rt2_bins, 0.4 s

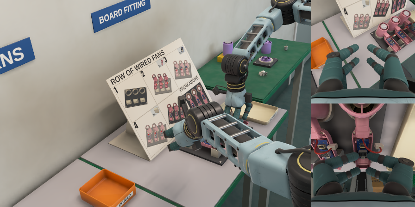R 394 -68 39, -9 0 -100, -11 -99 1, 15, tips 19 -16 109, 19 15 109, -19 13 108, -19 -13 108. L 451 254 164, 54 -45 -71, -64 -77 0, 18, tips 19 17 131, 19 -17 131, -19 -17 131, -19 17 131. Base. Camera 62 960 752, 47 -72 -50, -86 -51 -8

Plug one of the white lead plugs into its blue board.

0 127 127 141 128 126 130 220 128 128 128 128 128 128 128 129 129 128 127 129 127 123 126 134 135 112 213 128 128 128 128 128 128 128 128 128 128 128 128 128 128 128
